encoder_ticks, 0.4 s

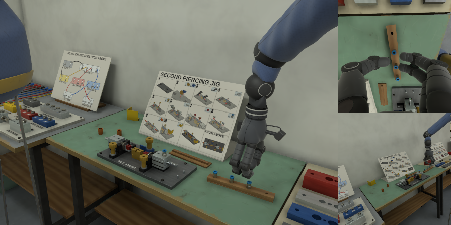R joints 81 86 -115 111 -58 -12 -44, 460 -643 73, 0 0 -100, -91 42 0, 20, tips 0 -22 159, 15 20 160, -15 20 160. Torso joints 887. Base. Camera -317 -604 521, 91 25 -34, 27 -96 2
2964,3032,740,3307,1392,1907,1546,20,0,-22,159,15,20,160,-15,20,160,887,0,0,2048

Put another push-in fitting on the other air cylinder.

3002,3003,651,3279,1447,1909,1542,14,0,-20,158,15,18,159,-15,18,159,886,0,0,2048
